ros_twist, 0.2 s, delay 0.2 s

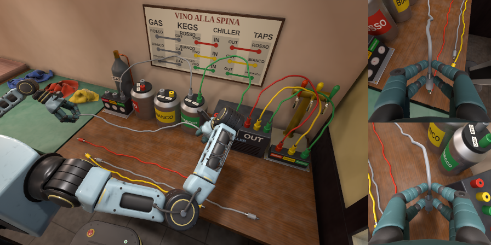R 452 -518 211, 42 39 -82, 85 -49 20, 3, tips 18 -9 130, 19 10 130, -19 12 131, -19 -14 131. L 461 113 179, 7 -65 -75, -100 -9 -2, 3, tips 19 10 130, 19 -10 130, -19 -13 131, -19 13 131. Base. Camera -94 -552 806, 70 15 -70, 20 -98 -1

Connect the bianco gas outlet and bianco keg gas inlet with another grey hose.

right_twist: {linear: {x: 0.138, y: 0.206, z: 0.126}, angular: {x: 0.57, y: -0.46, z: -0.71}}
right_gripper: {position: 0.000}
right_thumb: {thumb_x: 0.000, thumb_y: 0.000, thumb_z: 0.000}
right_index: {index_x: 0.000, index_y: 0.000, index_z: 0.000}
right_middle: {middle_x: 0.000, middle_y: 0.000, middle_z: 0.000}
right_ring: {ring_x: 0.000, ring_y: 0.000, ring_z: 0.000}
left_twist: {linear: {x: 0.061, y: -0.016, z: 0.113}, angular: {x: -0.68, y: -0.19, z: 0.77}}
left_gripper: {position: 0.000}
left_thumb: {thumb_x: 0.000, thumb_y: 0.000, thumb_z: 0.000}
left_index: {index_x: 0.000, index_y: 0.000, index_z: 0.000}
left_middle: {middle_x: 0.000, middle_y: 0.000, middle_z: 0.000}
left_ring: {ring_x: 0.000, ring_y: 0.000, ring_z: 0.000}
cmd_vel: {linear: {x: 0.000, y: 0.000}, angular: {z: 0.00}}
